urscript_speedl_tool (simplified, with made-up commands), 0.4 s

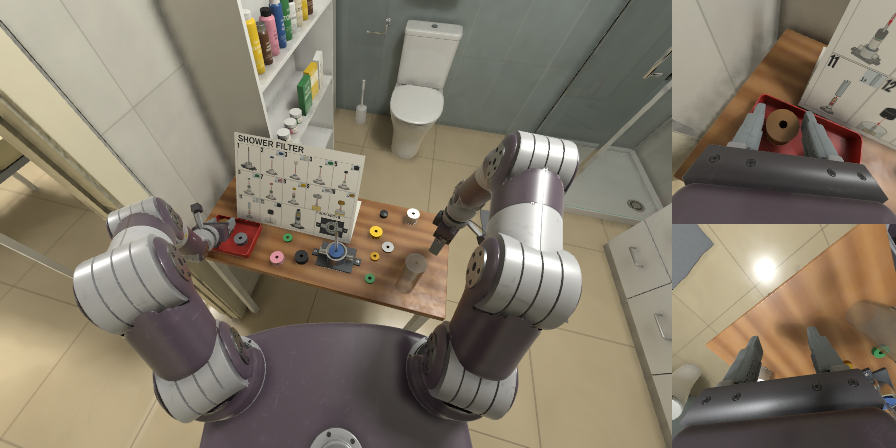R 319 724 418, 0 100 0, -64 0 -77, 64. L -383 767 521, -3 61 79, 100 0 4, 52. Base. Head 0 56. Camera 815, 0 83 56, 100 0 0

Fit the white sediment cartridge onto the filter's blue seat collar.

right: speedl(in_tool([0.000, 0.000, 0.000, 0.00, 0.00, 0.00]), a=5)
right: rq_move(82)
left: speedl(in_tool([0.112, 0.101, -0.099, -0.13, 0.00, 0.09]), a=5)
left: rq_move(115)
set_base([0.000, 0.000, 0.000])
set_head([0.00, 0.00])
